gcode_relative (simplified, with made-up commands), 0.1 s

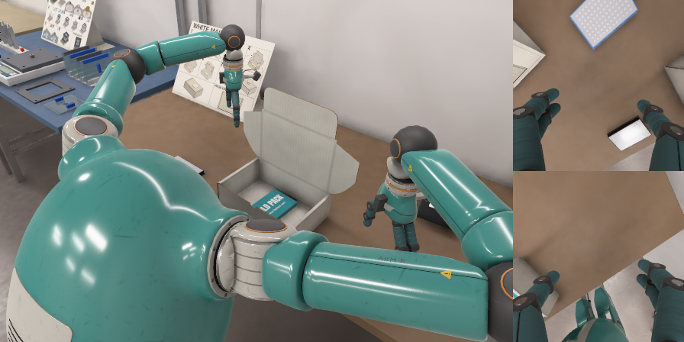R 349 -336 988, 0 0 -100, -57 -82 0, 113, tips 0 -66 146, 12 64 147, -12 64 147. L 569 268 986, 0 0 -100, -68 -74 0, 112, tips 0 66 145, 12 -64 147, -12 -64 147. Base. Camera -238 -465 1577, 62 49 -60, 63 -78 1

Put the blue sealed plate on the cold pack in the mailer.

T1 G91 G1 X0.0 Y0.0 Z0.0 A0.0 B0.0 C0.0 S112.7
T2 G91 G1 X10.5 Y-5.4 Z-0.1 A0.0 B0.3 C-4.1 S112.4
